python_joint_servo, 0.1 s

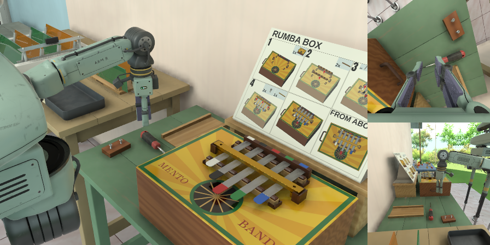R joints -80 97 81 86 -97 -100 22, 676 337 171, 0 -1 -100, 48 88 -1, 29. Torso joints 605. Base. Camera 105 -510 737, 57 66 -50, 75 -66 0
arm.servo_j([-1.402, 1.690, 1.407, 1.499, -1.689, -1.740, 0.380])
arm.gripper.move(0.029)
torso.move(0.605)
base.move(0.000, 0.000, 0.000)

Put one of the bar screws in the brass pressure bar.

arm.servo_j([-1.421, 1.661, 1.433, 1.417, -1.637, -1.718, 0.769])
torso.move(0.604)
